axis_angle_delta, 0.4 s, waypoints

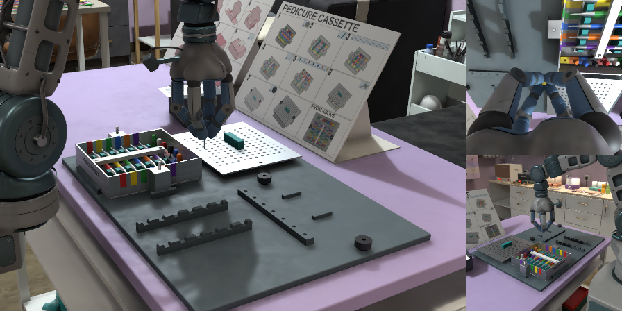R 507 -34 127, 1 -9 -100, 71 71 -6, 5, tips 0 -12 157, 12 0 157, 0 12 158, -12 0 157. Base. Camera -19 -1006 544, 48 79 -39, 86 -51 2

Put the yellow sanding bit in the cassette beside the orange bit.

position: -1.3 5.0 -3.4; rotation: -0.98 -0.18 -0.03 2.5; gripper: 0.0; thumb: 0.0 1.3 -0.7; index: -2.0 0.0 -1.2; middle: 0.0 -2.2 -1.3; ring: 2.2 0.0 -1.3
